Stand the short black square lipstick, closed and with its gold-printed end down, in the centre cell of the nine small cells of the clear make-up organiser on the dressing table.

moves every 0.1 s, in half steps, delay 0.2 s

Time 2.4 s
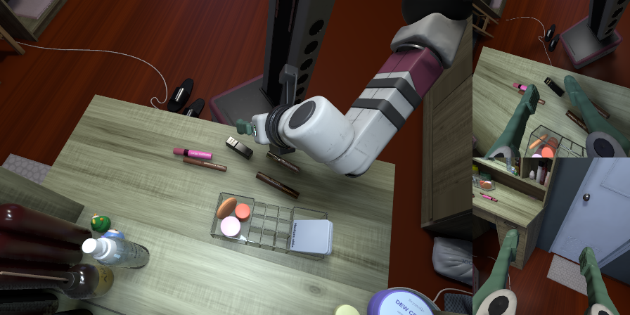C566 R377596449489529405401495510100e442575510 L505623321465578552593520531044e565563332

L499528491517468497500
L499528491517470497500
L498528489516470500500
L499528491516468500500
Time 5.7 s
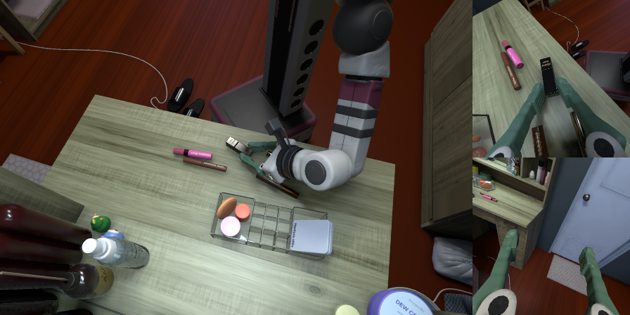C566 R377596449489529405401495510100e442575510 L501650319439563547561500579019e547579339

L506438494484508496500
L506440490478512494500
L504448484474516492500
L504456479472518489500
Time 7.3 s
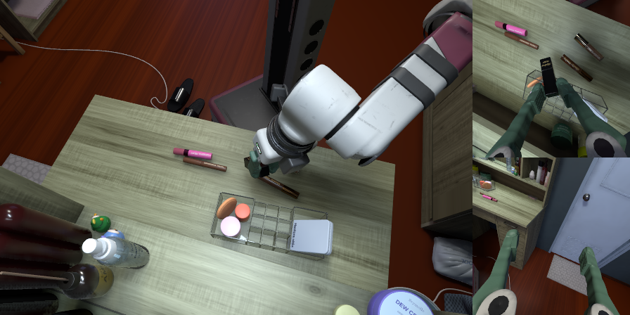C566 R377596449489529405401495510100e442575510 L508621296476597500592523532019e569551327

L509498460470516488500
L508498463471518490500
L509498464471518490500
L508500467470516488500
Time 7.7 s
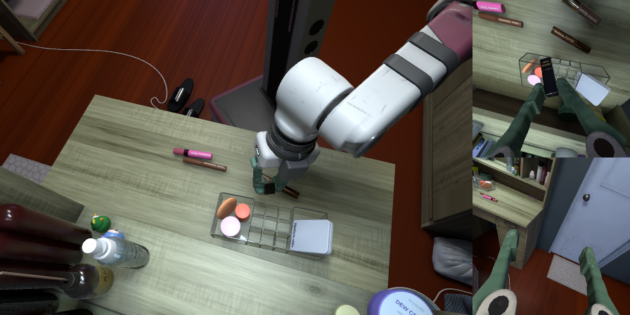C566 R377596449489529405401495510100e442575510 L510620287483596480597520514019e568549326

L508502470470516488500
L504502472471518490500
L505504476471518490500
L505504481470516488500
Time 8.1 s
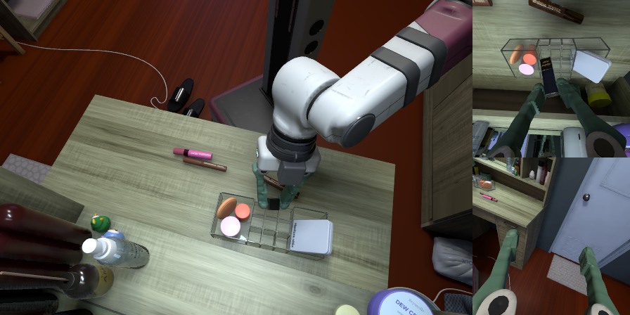C566 R377596449489529405401495510100e442575510 L512620279487591460599513497019e569549326

L503502486471516490500
L502502492474514492500
L500500496482510492500
L499500498491506496500
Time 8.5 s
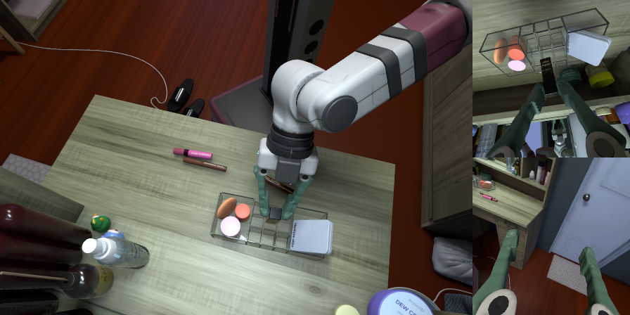C566 R377596449489529405401495510100e442575510 L512621275488581443598502482019e570552328

hold
hold
hold
L501506502
L502512503499498498500
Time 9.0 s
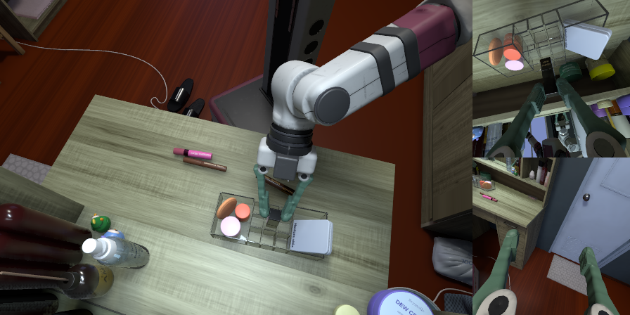C566 R377596449489529405401495510100e442575510 L512621275487577438598499478019e570554330

L500516504
L499518503
L500520500
L500522500
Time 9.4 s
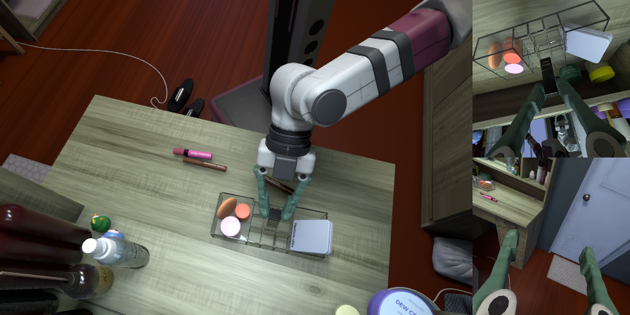C566 R377596449489529405401495510100e442575510 L512623276488577438598498479019e570557331

L500528500
L500534500
L500534500
L501532502
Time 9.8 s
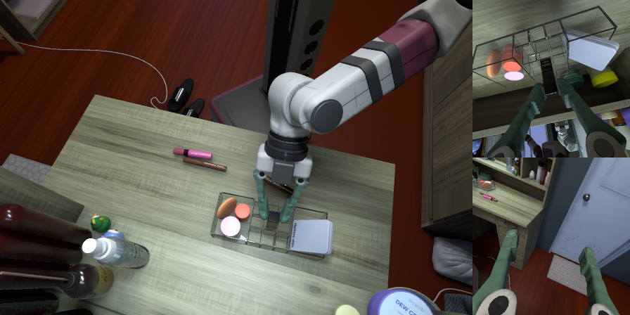C566 R377596449489529405401495510100e442575510 L512629275489577438598498479019e568561333

L501526502
L500522500
L498516501
L500508500
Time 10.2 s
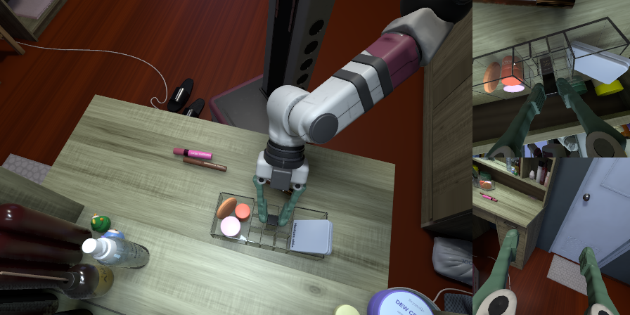C566 R377596449489529405401495510100e442575510 L513636275489577438598498479019e566567336

hold
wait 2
L500502500502500499513
hold
L502502499500500500500
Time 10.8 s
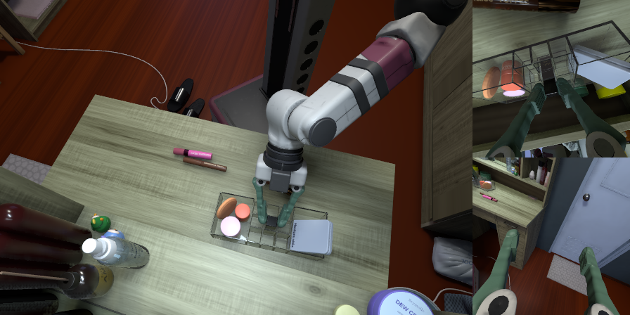C566 R377596449489529405401495510100e442575510 L512638276488577438598498479019e566568337

hold
hold
hold
hold
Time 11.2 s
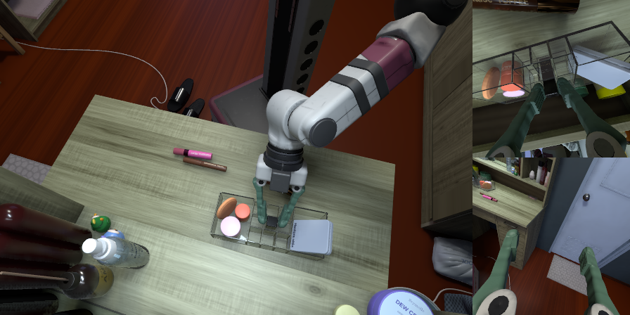C566 R377596449489529405401495510100e442575510 L513638275489577438598498479025e566568337

hold
L501494506
L503486512
L505476525
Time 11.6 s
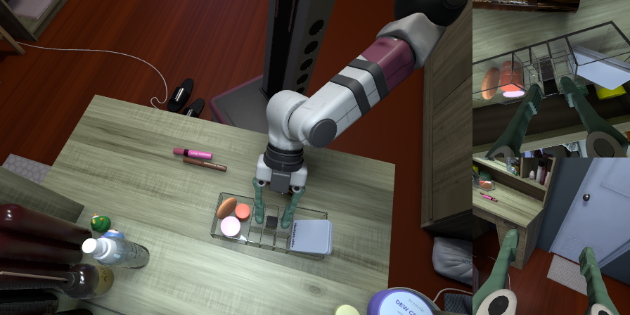C566 R377596449489529405401495510100e442575510 L512638276488577438598498479032e565568337

L508462537
L511450547500500500513
L514442555
L512442556
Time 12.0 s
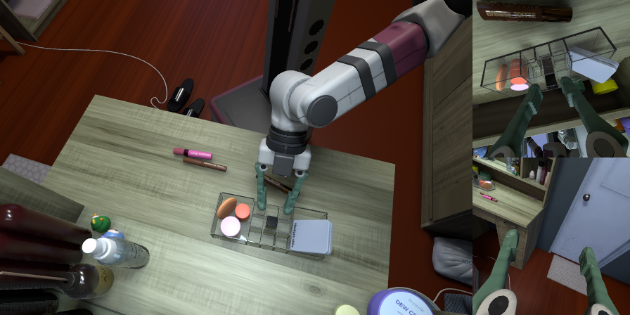C566 R377596449489529405401495510100e442575510 L514631282488577438598498479032e570564337

L511450549
L509466534
L504486514
hold
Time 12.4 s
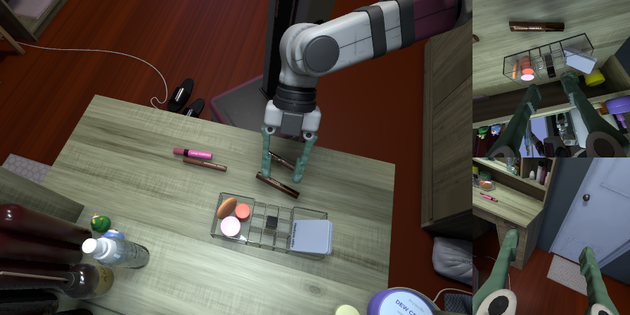C566 R377596449489529405401495510100e442575510 L516620294488577438598498479043e577553334

hold
L500500500
hold
hold
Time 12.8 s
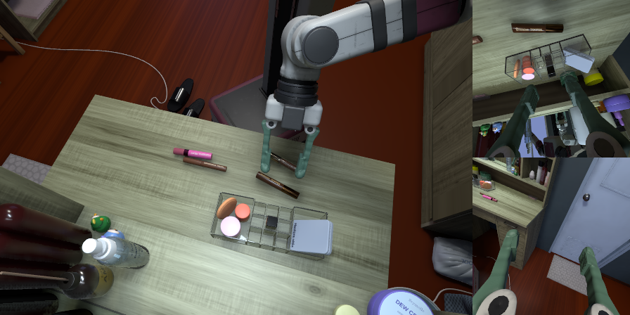C566 R377596449489529405401495510100e442575510 L517619294488577438598498479045e578551334

hold
hold
hold
hold
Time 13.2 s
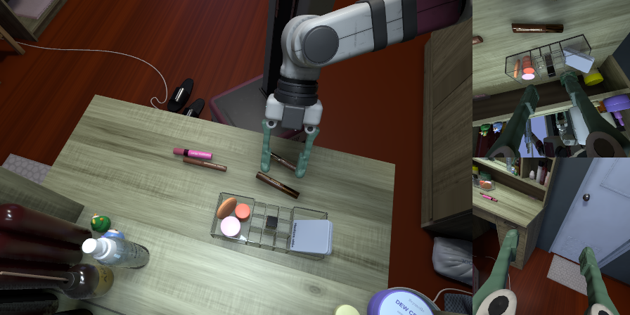C566 R377596449489529405401495510100e442575510 L517619294488577438598498479045e578551334

hold
hold
hold
hold
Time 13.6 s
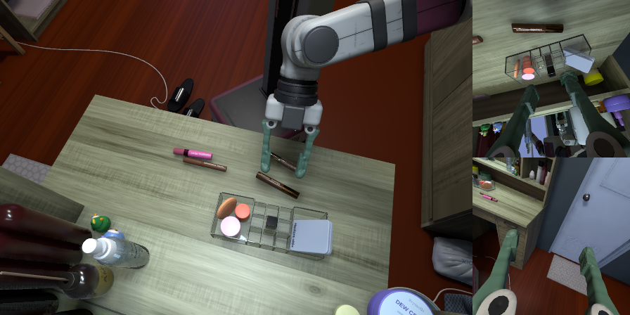C566 R377596449489529405401495510100e442575510 L517619294488577438598498479045e578551334

done
